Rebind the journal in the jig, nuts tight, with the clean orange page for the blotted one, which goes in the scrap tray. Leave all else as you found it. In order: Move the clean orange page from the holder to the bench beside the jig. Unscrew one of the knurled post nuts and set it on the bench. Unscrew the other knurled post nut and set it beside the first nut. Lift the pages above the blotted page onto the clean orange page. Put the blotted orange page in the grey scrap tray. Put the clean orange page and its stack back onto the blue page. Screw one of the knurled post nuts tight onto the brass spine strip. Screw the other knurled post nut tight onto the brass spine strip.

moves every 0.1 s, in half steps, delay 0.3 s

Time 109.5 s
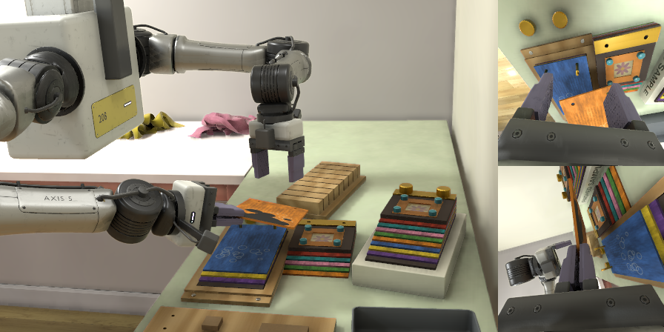C517 R492597493582529550477596481003e385559434 L510600543501600493582495442069e521555628

R505494492498500503500 L505500508500492500500
R505492492498500503500 L502502508502492501500
R507492493497500505500 L505500508502492501500
R508492491 L505500508500492500500
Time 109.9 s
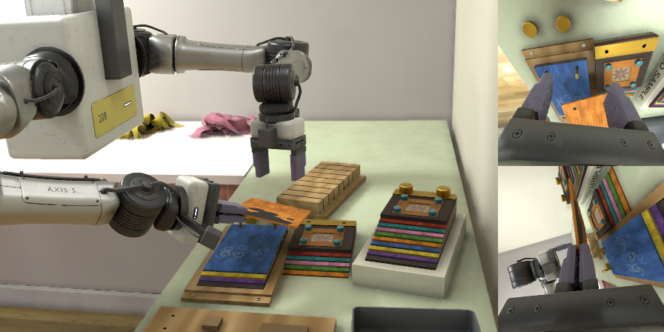C517 R493596491581532549475595480003e387555433 L511600545501600493585496447069e521556629

R508492491497500505500 L503500509500492500500
R508492491 L503500509502492501500
R507490493497498505500 L505500508502492501500
R508490491 L505500508502490501500
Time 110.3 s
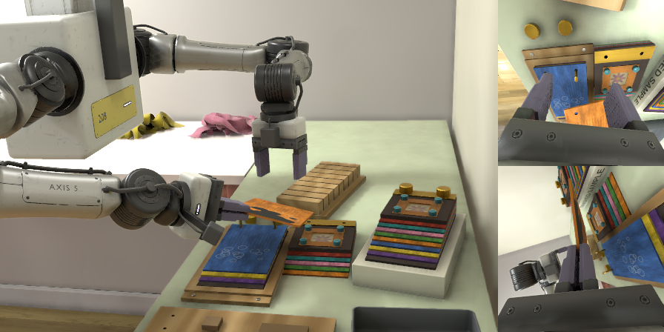C517 R494594490581535548473594479003e388552432 L512600547501600494588496452069e521556631

R516482482496500509500 L506500516502484501500e501494513
R528470468492502516500 L510500525502474501500e502494523
R536456459487500520500 L515500529503470502500e502496530
R541450452485500523500 L512502525503476502500
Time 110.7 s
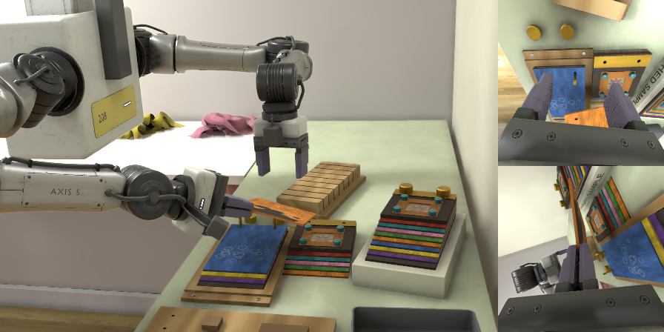C517 R496593488579538547469592476003e388551432 L513600549500600495591498458069e521556632

R544448447485500523500e541504496 L509500515502484501500
R545454438484500521500 L503500507
R547460428482496517500
R545476412480492509500
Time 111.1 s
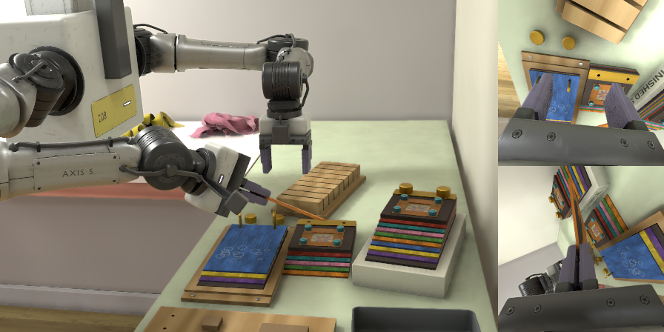C517 R503584479572554543456584468003e392551432 L515600554500600497597500475069e522555637

R545486401480486501500
R544498388480482494500
R546504382479480491500
R548508379479480489500
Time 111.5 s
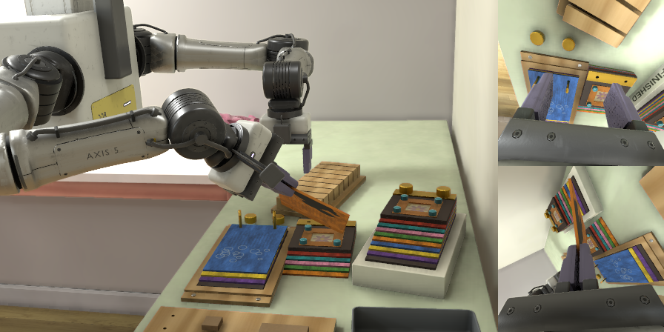C517 R513577463565566538450574456003e402553432 L515600554500600497597499477069e522555637

R546508382479480489500
R540506395482482488500
R532506414484486492500
R522504440487492494500
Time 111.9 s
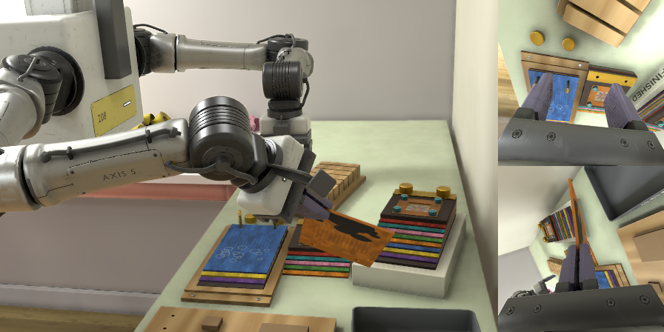C517 R522578439563568538462569439003e411557433 L515600554500600497597499477069e522555637

R514504464492494497500
R505502484497498498500
R503500495
hold
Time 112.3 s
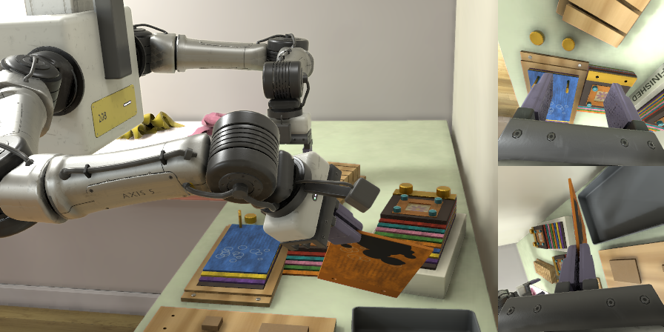C517 R528578424563568537472565429003e422559435 L515600554500600497597499477069e522555637

hold
R500500500
hold
B507500500
B520500500
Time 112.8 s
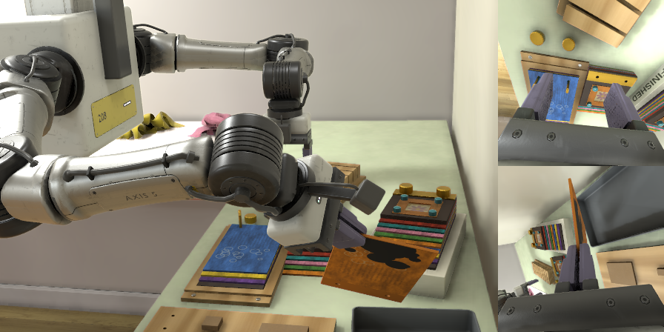C517 R528578422563568537473564429003e424560435 L515600554500600497597499477069e522555637

B535500500
B544500501
B543500501
B532500500
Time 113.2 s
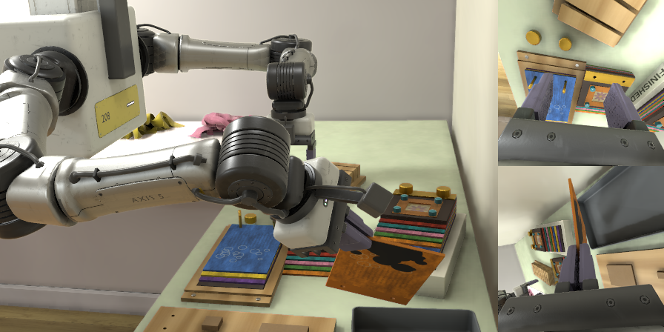C517 R532579421563568537472564429003e427560435 L519600554500600497597500477069e525555637

hold
hold
hold
hold
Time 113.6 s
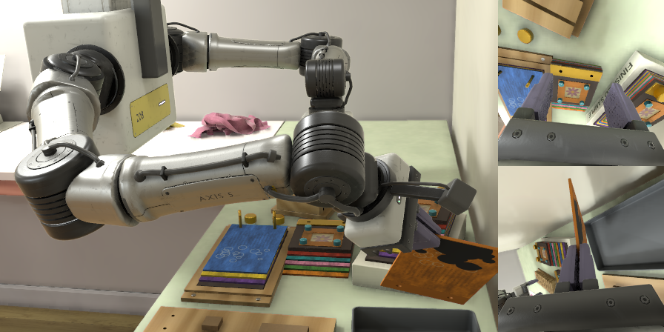C517 R549578418563568537473564428003e443560431 L536599550500600497597499477069e541555633

hold
hold
hold
hold
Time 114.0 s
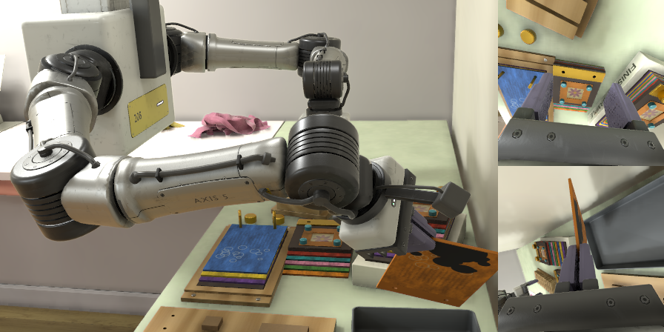C517 R548579418563568537473564429003e443560431 L534600550500600497597500477069e541555633

hold
hold
R502506501
R502516504
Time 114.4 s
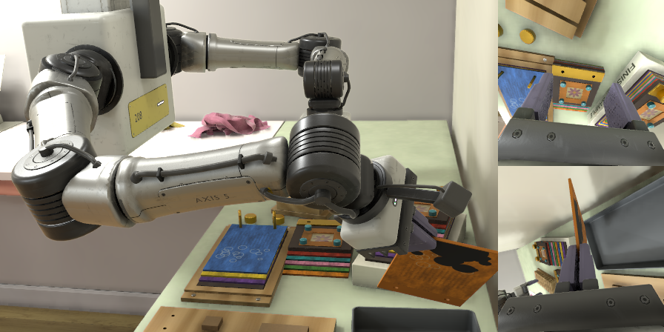C517 R548579418563568537473564429003e443560431 L535600550500600497597500477069e541555633

R506530506
R509540508
R511546509
R508544510
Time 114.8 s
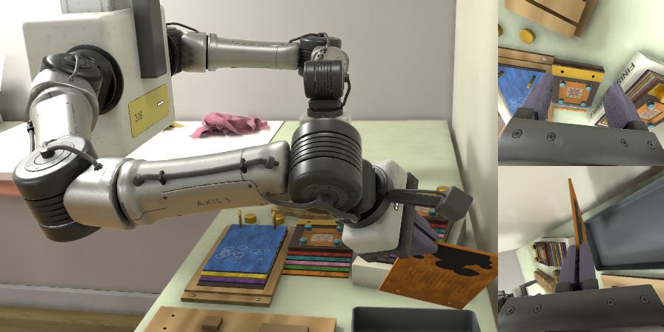C517 R548581418563568537473564428003e444560431 L535600550500600497597500477069e541555633

R506534506
R502524504499502502540
R493520503499502504540
R481524504501504506540
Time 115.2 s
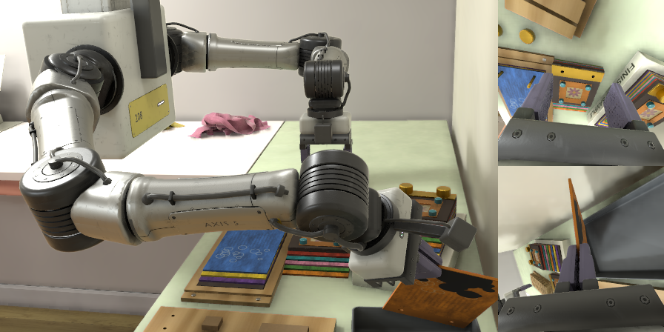C517 R550590420563568537473564429003e444564432 L535600550500600497597500477069e541555633

R475530503502504508540
R470536502501504513540
R478532497501506513540
R482536488503508514500
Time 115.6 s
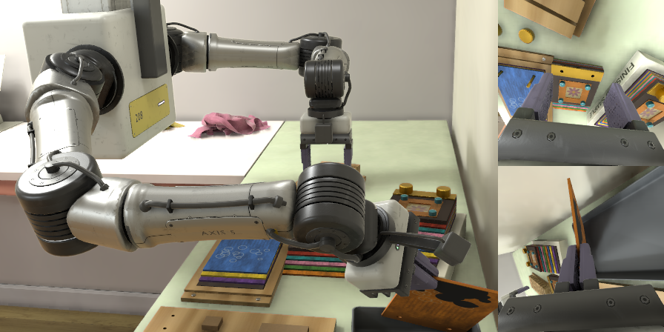C517 R548594421563569536470564430008e443565432 L535600550500600497597499477069e541555633

R489540483502508516500
R496542483502506516500
R503542485502506516500
R505544482503508514500e528506509
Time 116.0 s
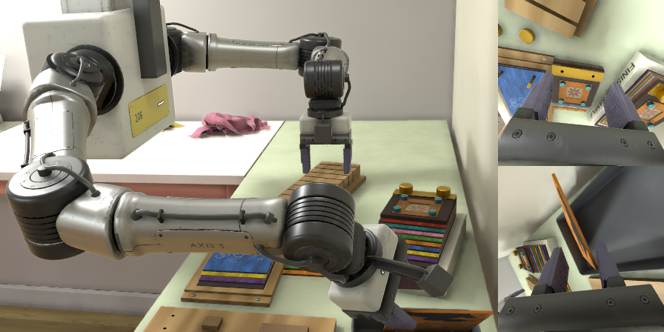C517 R544600420558573535462562432039e440566431 L535600550500600497597499477069e541555633

R501550479503508514500
R500554478502508516500
R499556480502508516500
R498552484500508514500
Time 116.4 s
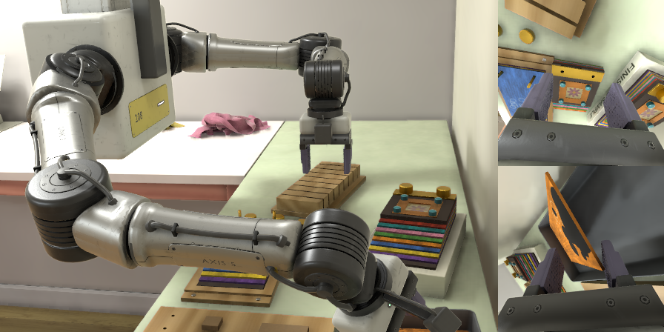C517 R544610416551579533451559436053e444568433 L535600550500600497597499477069e541555633

R494542484501508513500
R489528483501508513500
R488514485501508513500
R488504485502506511500
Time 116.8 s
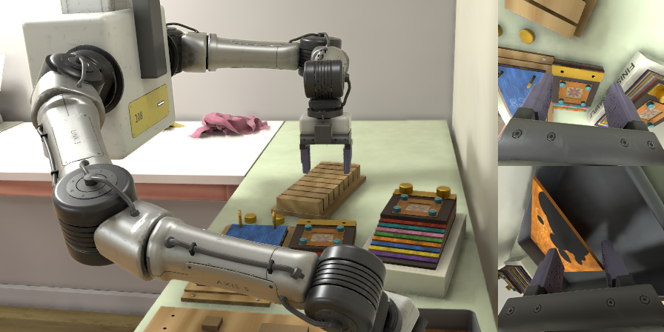C517 R543621412544584531442554439053e451571435 L535600550500600497597499477069e541555633

R488500485501504510500
R490502486500504507500
R495502492
R499500497501502503500
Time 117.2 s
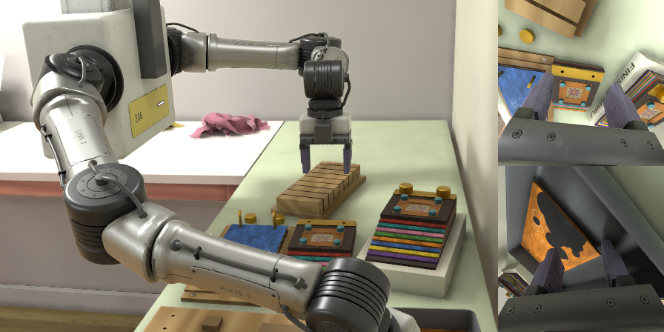C517 R541624409539587531434550443052e454571437 L535600550500600497597499477069e541555633

hold
hold
R498488499 L500506500
R498472499500500500518 L500514500
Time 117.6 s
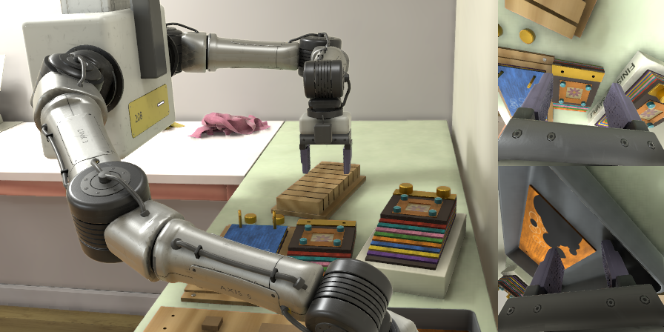C517 R540624407537588530432547444052e455571437 L535600550500600497597500477069e541555633

R500446500 L500526500
R499428504 L500538500
R496428517499504502500e471466481 L500552500
R492446535498510506500e463470480 L501560498
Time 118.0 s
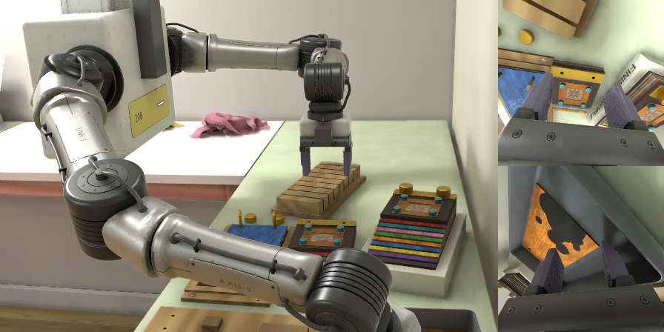C517 R540620407536588530432547444052e454570436 L535602550500600497597499477069e541556633

R486472562498520511500 L500564500
R482494586497526515500 L500562500
R477506605498532518500 L499554502
R477506609497534519500 L500546500
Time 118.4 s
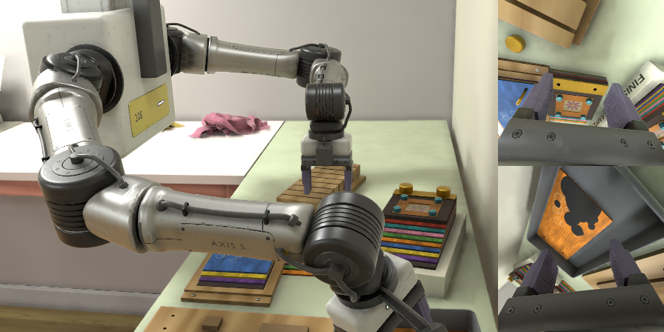C517 R539607412536589527428545447070e449564433 L535613550500600497597500477069e540561633

R476504611497534519500 L503532499
R476504613497534519500 L501520498
R476506613497536519500 L500508500
R475506615497536519500e521500504
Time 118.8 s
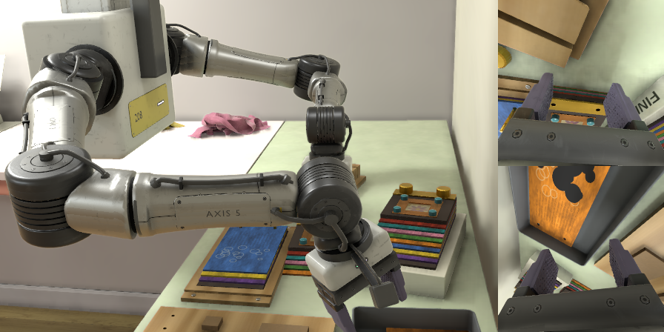C517 R534608433529594517413533464070e440562430 L535623550500600497597500477069e539568633

R475506612497534519500
R475504612497534519500
R476504613496536521500
R476506613497534519500
